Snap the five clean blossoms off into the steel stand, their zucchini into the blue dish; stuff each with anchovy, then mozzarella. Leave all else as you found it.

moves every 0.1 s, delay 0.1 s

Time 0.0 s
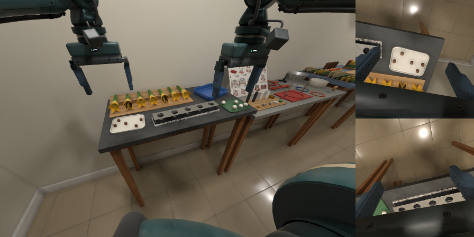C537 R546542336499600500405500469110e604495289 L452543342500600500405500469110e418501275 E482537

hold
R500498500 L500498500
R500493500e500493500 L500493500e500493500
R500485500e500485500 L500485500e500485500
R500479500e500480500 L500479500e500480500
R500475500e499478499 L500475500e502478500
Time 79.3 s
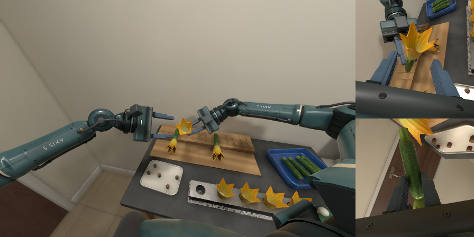C537 R514596352415550486543552426022e613549308 L500575336589537527498563422056e396566272 E482537

L523506505498501499500
L529509507498501500500
L525508507
L516506505
L507503502
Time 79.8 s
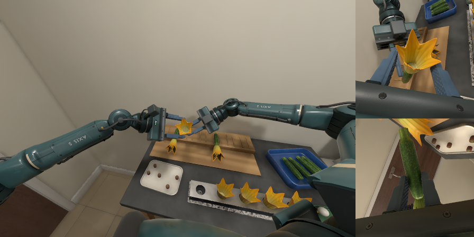C537 R514596352415550486543552426022e612549307 L512579338589537525497561421056e405568279 E482537

hold
hold
L500500500500500500497
L500500500500500500496
hold
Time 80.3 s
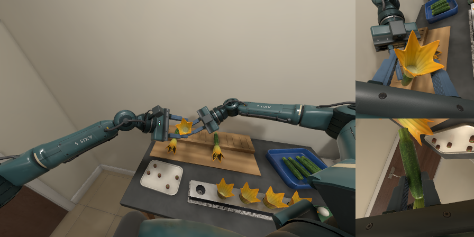C537 R514596352415550486543552426022e612549308 L514579339589537525497561421052e405568279 E482537

L500500500500500500497
hold
L500500500500500500497
hold
L500500500500500500497
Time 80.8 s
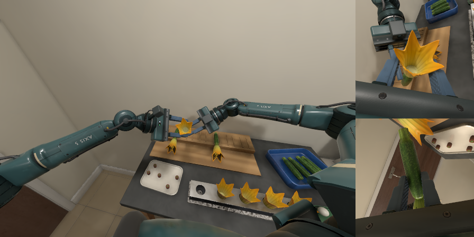C537 R514596352415550486543552426022e612549308 L514579339589537525497561421046e405568279 E482537

hold
hold
L500500500500500500496
L500500500500500500508
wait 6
L499498499
L499496497
L498491493
L498487489500500500500
L500491486498500501500
R500501500 L503498482495501501500
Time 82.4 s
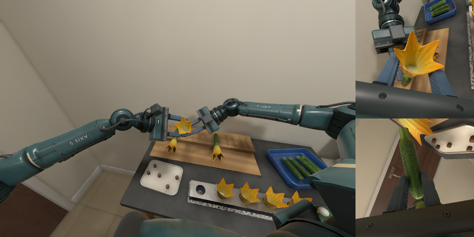C537 R514596352415550486543552426022e612549308 L513575335589538525497560420046e403564278 E482537

R503505502 L509511478490502503500
R508508503501499499500 L514525475486502504500e506497505
R521509499504496495500 L519536470482503505500e511500508
R536510493507494491500 L522541465480504506500e515505509
R547510487509493489500 L523542463479504507500
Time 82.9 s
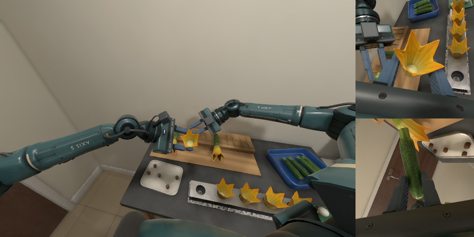C537 R521600352418555485548553430022e616548304 L520587321587548510490538408046e406564281 E482537

R555512484510491487500 L522541464479504507500
R558512484511490485500 L519536468481503506500
R559512484511491485500 L516529474485503505500
R559511484511491485500 L510520482490502503500
R559511485511490485500 L506512489494501502500
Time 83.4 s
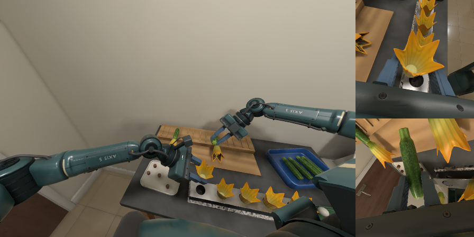C537 R555607342440579487573548452022e627546287 L531607303581557486481503402046e416571284 E482537

R559511485510490485500 L503505495497500501500
R559511485510491486500 L501501499
R560511486511491486500e510501463
R559510486511490485500e508503463 Le499501499
R559510486511490485500
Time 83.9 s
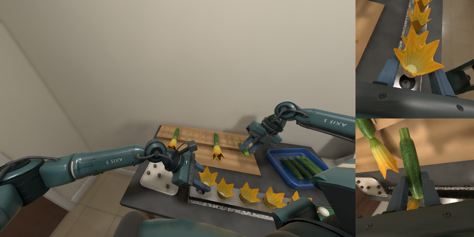C537 R585611335463593495590534473022e633546267 L532608302580558484481500402046e417571284 E482537

R559510487511491485500
R559510486511491485500
R558509487511491486500e499499463
R554507488510492487500e499500467
R546506490508493488500e499499473
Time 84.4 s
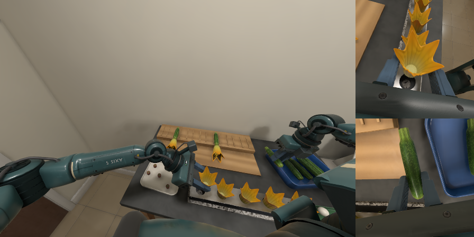C537 R617617327489599511599511495022e634545247 L532608302580557484481500402046e417571284 E482537

R533504493506495491500e499498482
R520503496504497495500e499499489
R509502499e498501494
hold
R500500500500500500500
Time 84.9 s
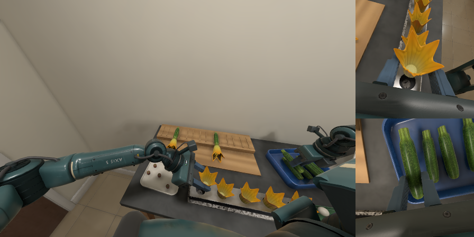C537 R631619324499598519600500503022e633545241 L532608302580557484481500402046e417571284 E482537

hold
L500501500
R500503500 L498504500
R500508500500499500500 L496509500499501500500
R500515499 L494516501
R500520499500499500500 L494521501499500500500
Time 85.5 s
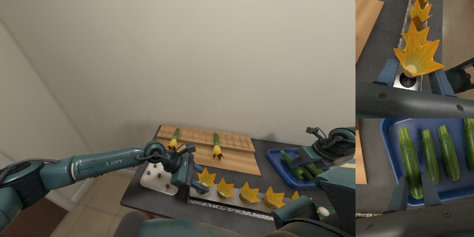C537 R631624324499598518600500504022e633545242 L530614302580557483480499402046e416574283 E482537

R500523499501499500500 L496522500
R500522499 L498520500
R500516499 L499516500
R500510500500500500510 L500512500500500500511
R500505500500500500507 L500507500
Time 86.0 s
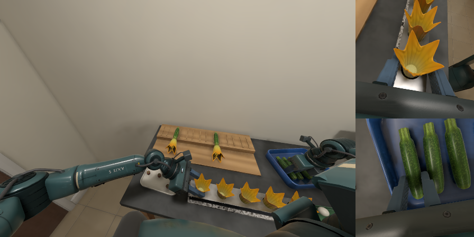C537 R631633324499598519600500505026e634545245 L529622303580557483480498402046e417580280 E482537

hold
hold
hold
hold
hold
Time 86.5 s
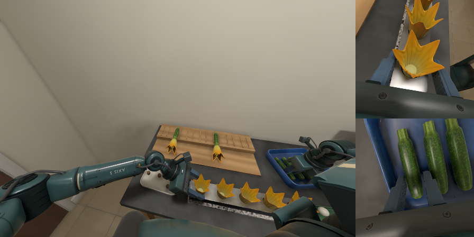C537 R631633324499598519600500505029e634545245 L529623303580557483480498402057e417580280 E482537

hold
R500493500e499504496 L495496501
R500484500 L489491503
R497474500499499500500 L479485505
R491468500499496499505 L470481505499500501500
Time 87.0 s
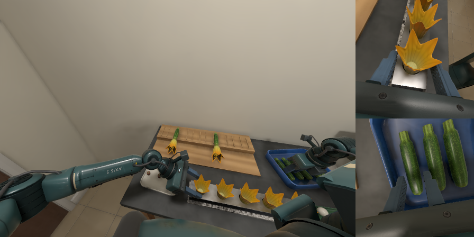C537 R630627324499598519600500505029e633546243 L524620304580557483480498402057e413578279 E482537

R477473501499491499500 L464481504498497502500
R462482502497487499500e502500507 L460486501497494504467
R449487504496482498500e502501518 L456494497496489507500e464477483
R443489504496479498500e503501525 L452501493494485510500
R441490503496479498500 L447504491492482511500
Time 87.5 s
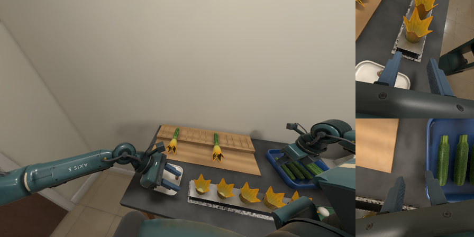C537 R608616325497599513595498533034e634545248 L501614303576565492497491400034e394567270 E482537

R441490504497479498500 L444505490492480512500
R441490503496479498500 L442505489492479513500
R441489503496479498500 L440505489491479514500
R442490504496479498500 L440505489491480513500
R443490504496479498500 L440505489491480513500
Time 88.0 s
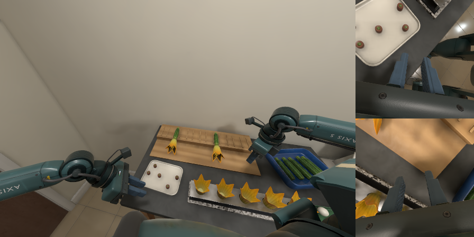C537 R575610328498600505574498567034e632545274 L468616298558581507539480410024e377555250 E482537

R447490503496481498500 L440506488491480513500
R455491503497484499500 L440505488491480514500e487485463
R468494502498488500500 L440504488491480514500e490486465
R481497502499493500500 L440504487492480513500e493490465
R491499501499497500500 L439504487492479513500
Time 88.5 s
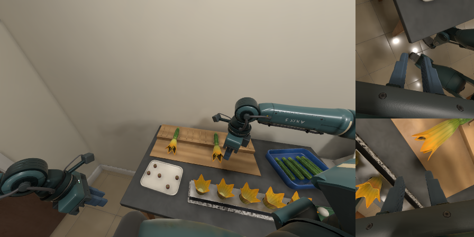C537 R554606329500600500554500584034e622546296 L435619291533594511574481436024e371547228 E482537

R497499500500499500500 L439504487491479514500
L440504487491480514500
L443503487492481513500
L450502489493484511500
L460502491494487509500
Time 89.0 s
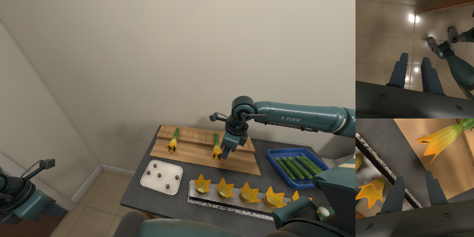C537 R553606329500600500553500585034e621546297 L404620284507600504595494470024e370546215 E482537

L473502494496491506500
L484501496497494504500
L492500499
L498500500
hold
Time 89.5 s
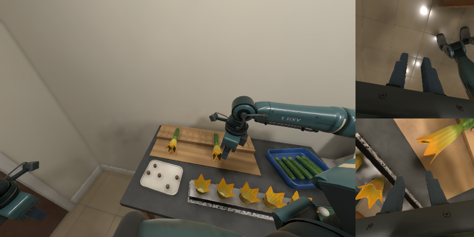C537 R553606329500600500553500585034e621546297 L395621282500600499598499480024e370546214 E482537

hold
B500499499
B499497493
B497493481
B494488468
B492482456
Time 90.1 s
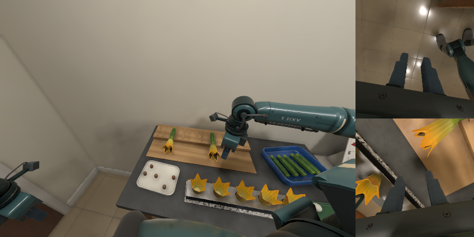C537 R553606329500600500553500585034e619546299 L395621282501600499598499479024e370546211 E482537

B490478445
B488476437
B487474431
B487472427
B486471425
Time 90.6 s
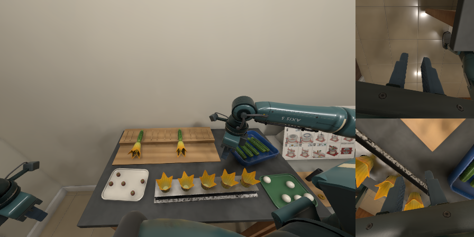C537 R553606329500600500553500585034e617546300 L395621282501600499598499479024e369546210 E482537

B486472427
B487474431
B489476438
B490479446
B492483457
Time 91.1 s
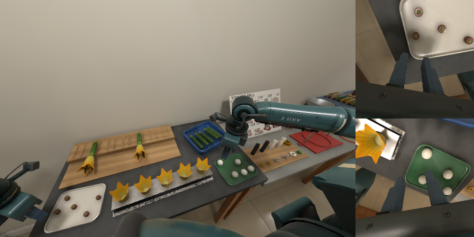C537 R553606329500600500553500585034e621546296 L395621282500600499598499479024e370546214 E482537

B495488468
B497493481
hold
hold
B500500500
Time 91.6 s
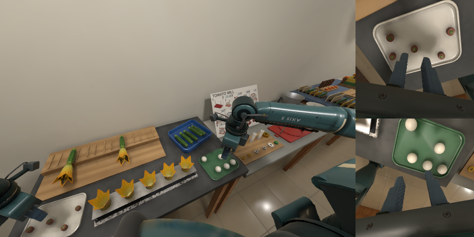C537 R553606329500600500553500585034e621546297 L395621282500600499598500479024e370546214 E482537

E512503
E536510
E560517
E570520
E556516
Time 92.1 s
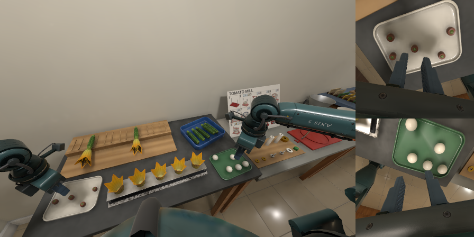C540 R572605318500600500569500573034e632545272 L408620303500600499592499460024e370545241 E493540

hold
hold
hold
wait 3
R500501500 L500501500
R499507500 L500504500
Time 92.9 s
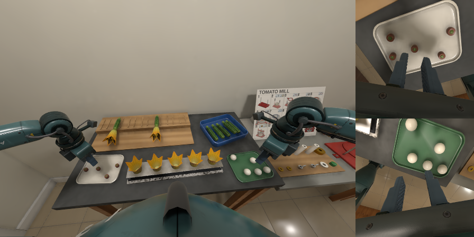C542 R581604310500600500577500564034e636544258 L416619314500600499587499450024e372545257 E500542

R499516500 L500509500
R498531500 L500515499
R496543501 L500520499
R496548500 L500523499
R497544500 L500522499
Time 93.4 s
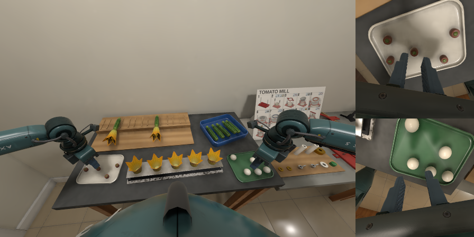C542 R580620310500600500577500564034e635549261 L416627314500600499587499450024e372547259 E500542

R498532500500500501500 L500517500
R500520500 L500511500
R501510500 L500505500
L500501500
hold
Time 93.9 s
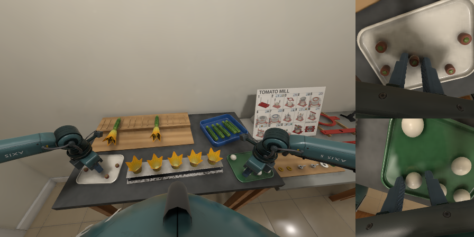C542 R580633310500600500576501564034e634552263 L416633313500600499587499450024e373548260 E500542

R499499500500500500497 L500500500500500501497
R500499500500500500496 L500500500500500501496
R500500500
L500500500500500500497
hold
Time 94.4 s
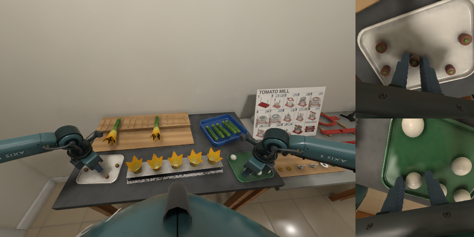C542 R580633310500600500576501564030e634552263 L416633313499600499587500450017e373548261 E500542

R500500500500500500497 L500500500500500500497
hold
R500500500500500500497
hold
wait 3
R500494500 L500494500
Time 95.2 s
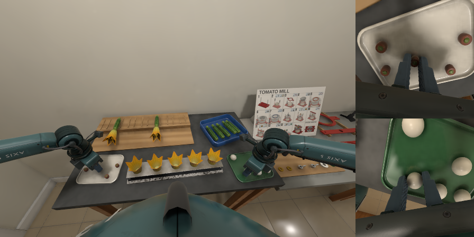C542 R580633310500600500576501564025e634552263 L416634313499600499587500450014e373548261 E500542

R501487501 L501486500
R506481503 L507479500
R513478506 L515475500
R525480511 L529473501
R536483516 L542472502e508493526
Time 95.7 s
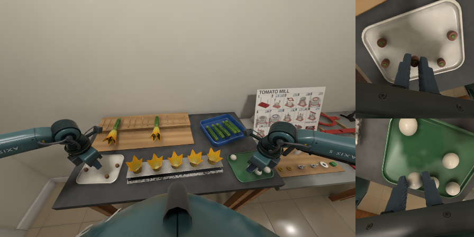C542 R584624312499600500576501564025e635549259 L421624313499600500587500450014e373546262 E500542

R540486518 L549472503e513492534
R536488517 L550473502500500500500e516492537
R526491512 L551475502e521492539
R516494507 L552478502e527493542
R507498503501500499500 L554487502e532495543
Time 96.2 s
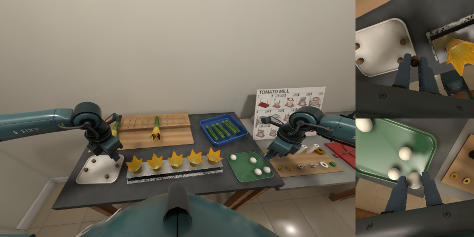C542 R602617319499600499576501564025e637547254 L451608314499600499587500450014e384542283 E500542

R502499501 L557494503e538496544
L557498503e545498542
L557499502e546500537
L558500502e550501533
Re500497501 L558500502
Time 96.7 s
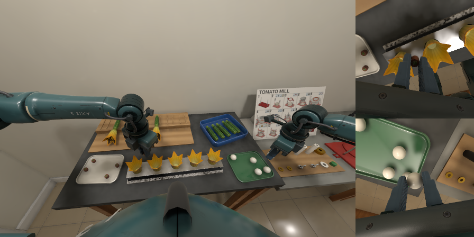C542 R603616320500600500577500564025e637546254 L480606315499600499587500450014e409540305 E500542

L557500502
L557500502501500499500
L557500502
L557499503
L558500503
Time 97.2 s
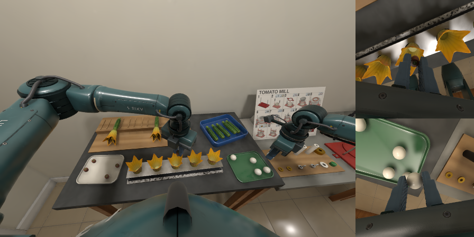C542 R603617320500600500577500564025e637546254 L511606316499600499587500450014e440542314 E500542

L557500502
L551499502
L544499502
L531500502
L518501502
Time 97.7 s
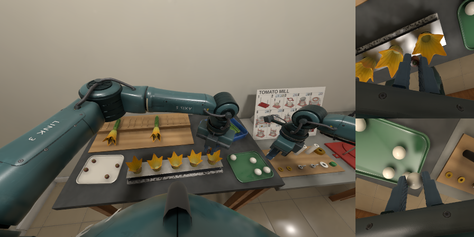C542 R602617320500600500577500564025e637546254 L539606317499600499587500450014e466544312 E500542

L508500502
L502500501
hold
hold
hold
L500504501
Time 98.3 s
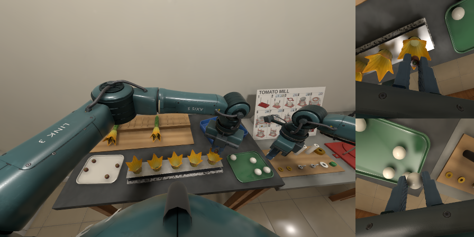C542 R603617320500600500577500564025e637546254 L543606317500600500587500450014e468544312 E500542

L500508501
L500513501
L500515501
L500513500
L500510500500500500504
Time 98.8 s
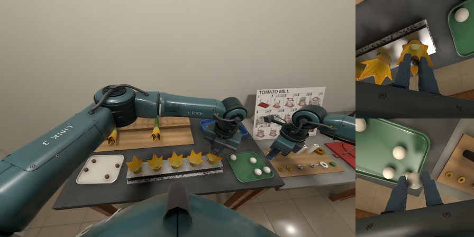C542 R603617320500600500577500564025e637546254 L543612318500600500587500450014e468547311 E500542

hold
hold
hold
L500500500
hold
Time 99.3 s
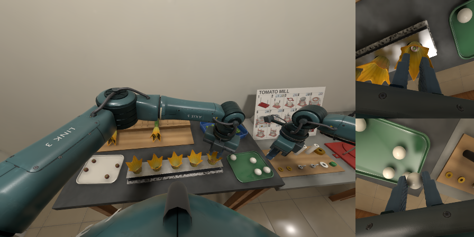C542 R603617320500600500577500564025e637546254 L543614318500600500587500450018e468548311 E500542

hold
hold
hold
R494499500 L500493500
R487498499 L499485500
